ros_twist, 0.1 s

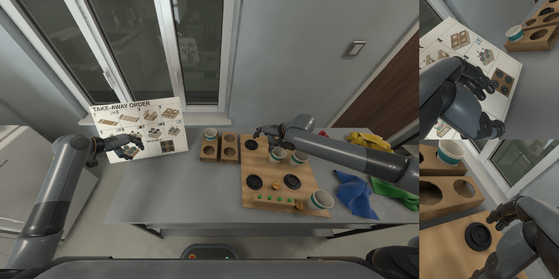R 578 -268 118, 0 0 -100, 90 44 0, 88, tips 17 -5 123, 28 99 125, 6 99 125, -13 41 66. L 508 341 134, 13 -21 -97, -77 60 -23, 44, tips 17 -17 124, 26 -77 124, 6 -77 124, -15 -77 121. Base. Head 0 49. Camera 128 0 654, 66 0 -75, 0 -100 0

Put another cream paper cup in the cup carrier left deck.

right_twist: {linear: {x: -0.091, y: -0.210, z: -0.010}, angular: {x: 0.01, y: -0.04, z: -0.28}}
right_gripper: {position: 0.088}
right_thumb: {thumb_x: 0.000, thumb_y: 0.000, thumb_z: 0.000}
right_index: {index_x: 0.000, index_y: 0.000, index_z: 0.000}
right_middle: {middle_x: 0.000, middle_y: 0.000, middle_z: 0.000}
right_ring: {ring_x: 0.000, ring_y: 0.000, ring_z: 0.000}
left_twist: {linear: {x: 0.000, y: 0.000, z: 0.000}, angular: {x: 0.00, y: 0.00, z: 0.00}}
left_gripper: {position: 0.044}
left_thumb: {thumb_x: 0.000, thumb_y: 0.000, thumb_z: 0.000}
left_index: {index_x: 0.000, index_y: 0.000, index_z: 0.000}
left_middle: {middle_x: 0.000, middle_y: 0.000, middle_z: 0.000}
left_ring: {ring_x: 0.000, ring_y: 0.000, ring_z: 0.000}
cmd_vel: {linear: {x: 0.000, y: 0.000}, angular: {z: 0.00}}
head: {pan: 0.00, tilt: 0.00}
